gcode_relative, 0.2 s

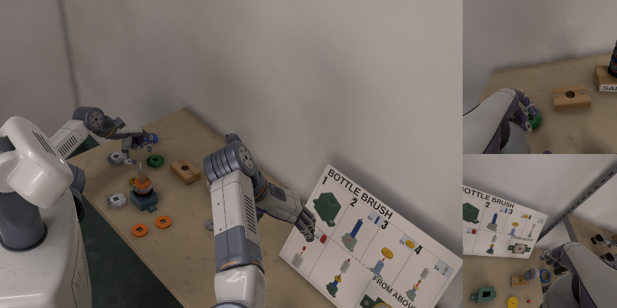R 518 59 1214, 0 0 -100, 100 0 0, 96, tips 15 -12 123, 21 106 124, 4 106 125, -13 107 122, -28 104 102. L 234 687 885, 32 -28 -90, -66 -75 0, 37, tips 15 -11 113, 15 -83 114, 6 -43 74, -10 -41 64, -22 -39 58. Base. Camera 299 -742 2116, 11 75 -65, 99 -12 3

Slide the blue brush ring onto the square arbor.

T2 G91 G1 X1.9 Y43.1 Z-9.4 A-0.6 B-0.1 C3.2 S36.7
